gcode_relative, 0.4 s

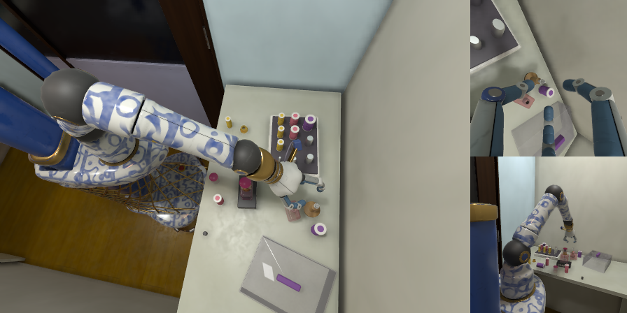R 705 -181 179, 64 -11 -76, 33 -85 41, 54, tips 0 -35 147, 30 17 147, -30 17 147. Base. Camera 578 -327 831, -11 35 -93, 99 3 -10

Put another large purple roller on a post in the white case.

G91 G1 X21.3 Y-73.2 Z-44.5 A4.1 B0.2 C1.8 S53.3
